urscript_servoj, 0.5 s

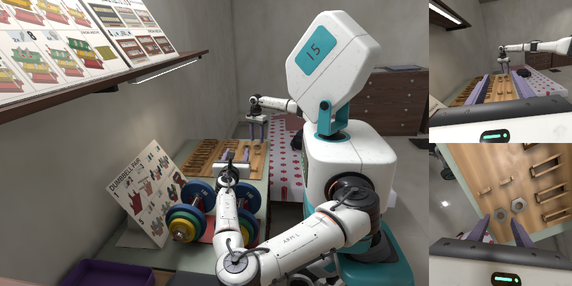R joints 101 85 -95 62 -92 95 -80, 365 -683 69, 0 0 -100, 84 -54 0, 60. L joints 80 40 -85 117 -20 13 -78, 388 -122 258, 1 -100 -1, -100 -1 0, 64. Torso joints 268. Base. Camera 220 764 695, 26 -88 -40, -97 -24 -10
servoj([1.7576, 1.4764, -1.6608, 1.0766, -1.6012, 1.6647, -1.4014]) # right
rq_move(135) # right
servoj([1.4000, 0.6918, -1.4828, 2.0406, -0.3415, 0.2264, -1.3528]) # left
rq_move(128) # left
set_torso([0.268])
set_base([0.000, 0.000, 0.0000])

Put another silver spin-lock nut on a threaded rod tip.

servoj([1.6548, 1.4841, -1.7018, 1.0903, -1.5466, 1.5310, -1.4085]) # right
servoj([1.3916, 0.6910, -1.4772, 2.0400, -0.3422, 0.2269, -1.3574]) # left
set_base([0.000, 0.000, -0.0001])
